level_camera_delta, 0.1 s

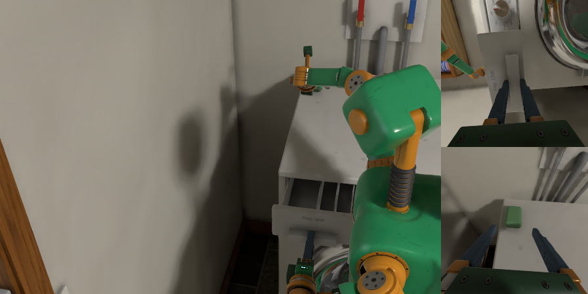R 227 925 1559, 22 57 79, 96 1 -28, 80. L 162 1072 1043, 24 0 97, 0 100 0, 24. Camera 1827, -4 59 81, 100 6 0

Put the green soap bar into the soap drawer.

R500500500500500500500 L492499464498498500476
